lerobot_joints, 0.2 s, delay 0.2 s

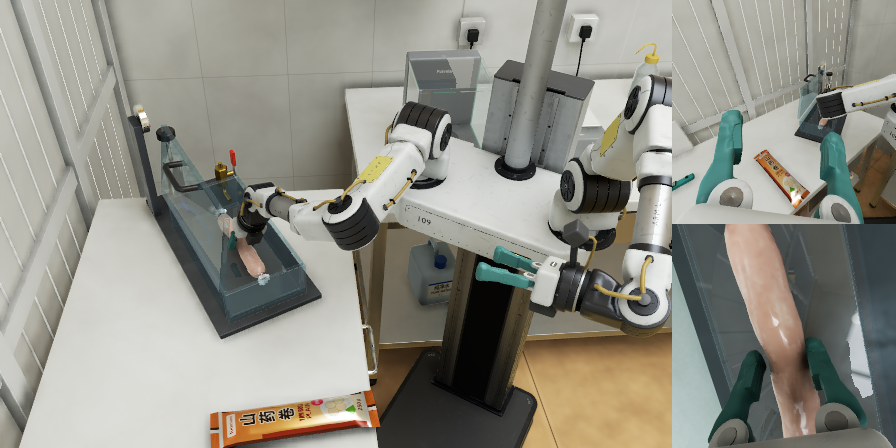R joints -3 100 -64 111 -58 -48 2, 240 -554 64, -1 -41 -91, -85 48 -21, 37. L joints 35 22 20 100 -107 -97 -144, 462 114 517, 3 -100 -7, -92 0 -38, 72. Torso joints 819. Camera 1132 260 1154, -65 -39 -66, -52 86 0
{"right_j1.pos": -3.4, "right_j2.pos": 99.7, "right_j3.pos": -64.2, "right_j4.pos": 111.2, "right_j5.pos": -58.2, "right_j6.pos": -48.2, "right_j7.pos": 1.8, "right_grip.pos": 51, "left_j1.pos": 35.1, "left_j2.pos": 21.6, "left_j3.pos": 20.3, "left_j4.pos": 99.8, "left_j5.pos": -107.2, "left_j6.pos": -96.9, "left_j7.pos": -143.6, "left_grip.pos": 100, "t1.pos": 819.1}

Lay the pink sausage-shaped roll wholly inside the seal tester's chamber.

{"right_j1.pos": -2.7, "right_j2.pos": 100.9, "right_j3.pos": -63.0, "right_j4.pos": 109.0, "right_j5.pos": -57.4, "right_j6.pos": -46.9, "right_j7.pos": 2.3, "right_grip.pos": 76, "left_j1.pos": 35.1, "left_j2.pos": 21.7, "left_j3.pos": 20.3, "left_j4.pos": 99.8, "left_j5.pos": -107.2, "left_j6.pos": -96.9, "left_j7.pos": -143.6, "left_grip.pos": 100, "t1.pos": 819.2}
